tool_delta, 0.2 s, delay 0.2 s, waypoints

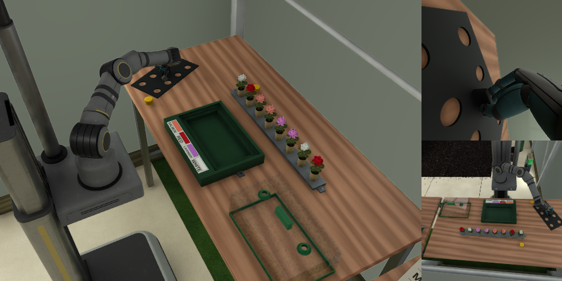R -214 1092 1542, 20 89 41, -81 -8 58, 8, tips 13 28 105, 18 48 105, 3 48 106. Base. Camera 1116, 0 70 71, 100 1 0

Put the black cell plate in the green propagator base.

R496499495500500500492t501513496i500493498m500494498 B500500500
